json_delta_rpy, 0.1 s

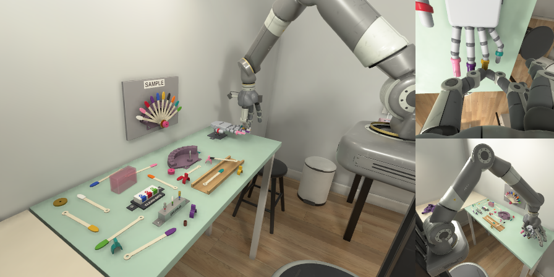R 606 -133 89, -3 -14 -99, 21 -97 13, 0, tips 0 -9 175, 30 94 176, 0 10 177, -30 94 176. Camera 63 788 423, 61 -70 -37, -74 -67 6

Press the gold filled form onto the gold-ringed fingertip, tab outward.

{"arm": {"thumb": {"thumb_x": 0.0, "thumb_y": -11.3, "thumb_z": 5.0}, "middle": {"middle_x": 0.0, "middle_y": 18.2, "middle_z": 8.0}}}
